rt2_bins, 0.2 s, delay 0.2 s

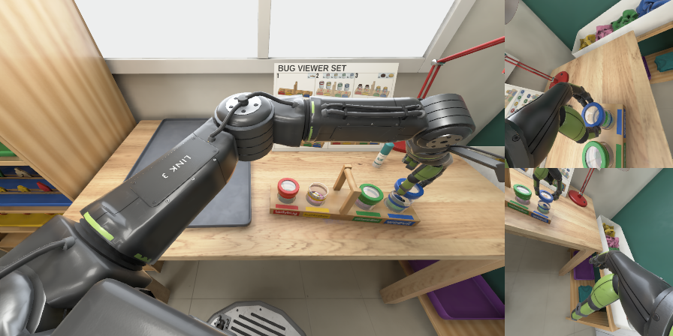R 195 -468 918, 0 0 -100, 99 -14 0, 96, tips 15 -12 123, 21 106 124, 4 106 125, -13 107 122, -28 104 102. L 494 -239 848, 1 0 -100, -73 68 0, 48, tips 15 -15 125, 25 -78 125, 6 -79 125, -10 -43 56, -22 -41 51. Base. Head 20 45. Camera 96 24 1191, 67 24 -70, 34 -94 0

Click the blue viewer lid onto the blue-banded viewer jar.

0 128 128 128 128 128 128 0 128 128 128 128 128 128 128 128 128 128 128 128 128 128 128 128 128 128 128 128 128 167 128 128 128 128 128 128 128 128 128 128 128 128 128 128 128 128 128 128 128 128
